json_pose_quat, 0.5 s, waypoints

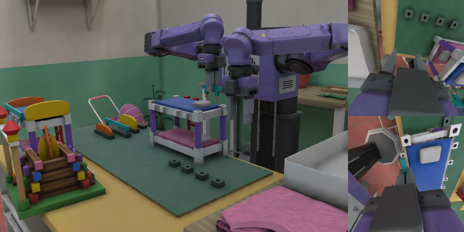R 341 61 241, 0 -1 -100, 100 2 0, 8. L 440 281 191, 0 0 -100, 2 -100 0, 50. Base. Camera 1152 918 440, -58 -78 -25, -80 60 -3
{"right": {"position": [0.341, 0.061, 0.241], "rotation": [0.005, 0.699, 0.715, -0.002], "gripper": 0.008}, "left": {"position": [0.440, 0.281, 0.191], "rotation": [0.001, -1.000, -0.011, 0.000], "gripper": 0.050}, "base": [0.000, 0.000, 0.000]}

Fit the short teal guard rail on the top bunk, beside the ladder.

{"right": {"position": [0.339, 0.067, 0.229], "rotation": [0.000, 0.698, 0.716, 0.001], "gripper": 0.000}, "left": {"position": [0.439, 0.280, 0.191], "rotation": [0.001, -1.000, -0.011, 0.001]}}
